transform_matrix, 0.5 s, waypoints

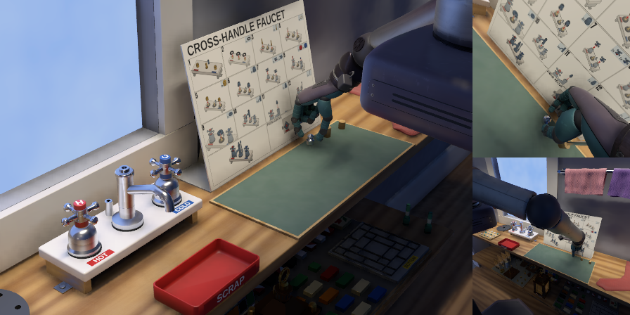R 556 -247 37, 1 0 -100, 91 42 1, 15, tips 14 25 125, 15 68 125, 6 43 74, -10 40 66, -21 39 60. Base. Camera -370 872 734, 64 -61 -47, -69 -73 1
matrix: -0.422 0.907 0.005 0.556 0.907 0.422 0.002 -0.247 -0.001 0.005 -1.000 0.037; gripper: 0.015; thumb: 0.014 0.025 0.125; index: 0.015 0.068 0.125; middle: 0.006 0.043 0.074; ring: -0.010 0.040 0.066; little: -0.021 0.039 0.060
base: 0.000 0.000 0.000

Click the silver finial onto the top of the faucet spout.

matrix: -0.421 0.907 0.006 0.557 0.907 0.421 0.001 -0.248 -0.001 0.006 -1.000 0.031; gripper: 0.007; thumb: 0.015 0.032 0.125; index: 0.015 0.063 0.125; ring: -0.010 0.040 0.067; little: -0.022 0.039 0.059
